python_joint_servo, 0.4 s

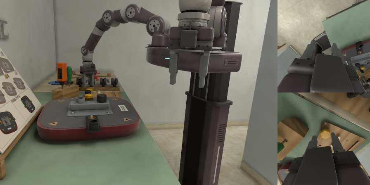R joints 53 65 21 57 0 38 15, 358 -584 873, -1 1 -100, -93 -37 1, 50. L joints 42 15 16 119 0 29 3, 297 402 1074, 0 1 -100, 70 -71 0, 58. Torso joints 822. Base. Camera 606 806 1156, -40 -89 -23, -92 40 4
right.servo_j([0.923, 1.127, 0.369, 0.991, -0.004, 0.664, 0.269])
right.gripper.move(0.050)
left.servo_j([0.736, 0.267, 0.287, 2.072, -0.005, 0.511, 0.050])
left.gripper.move(0.058)
torso.move(0.822)
base.move(0.000, 0.000, 0.000)

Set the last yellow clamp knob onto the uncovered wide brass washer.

right.servo_j([0.924, 1.143, 0.369, 0.979, -0.010, 0.653, 0.275])
left.servo_j([0.736, 0.266, 0.287, 2.073, -0.006, 0.510, 0.052])
